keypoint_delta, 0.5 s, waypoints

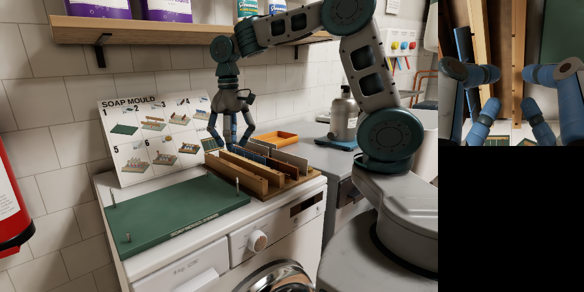R 25 203 675, 0 100 0, -98 0 20, 43, tips 0 -31 157, 31 0 157, 0 31 157, -31 0 157. Base. Camera 327, -2 30 95, 100 7 0

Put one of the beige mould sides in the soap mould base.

R495529488503500499494499500t500500500i500500500m500500500r500500500 B500500500
